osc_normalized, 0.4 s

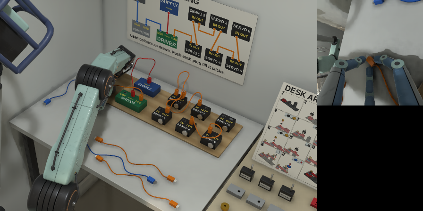R 412 258 18, -69 21 -69, 67 -18 -73, 23, tips 0 -20 147, 18 9 146, -17 8 146. Base. Camera -564 -673 1152, 66 40 -64, 56 -83 5

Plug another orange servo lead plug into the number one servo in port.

[-0.003, 0.002, -0.010, 0.000, 0.000, 0.000, 0.85, 0.000, 0.057, 0.000, -0.039, -0.027, -0.002, 0.050, -0.037, -0.003, 0.000, 0.000, 0.000]
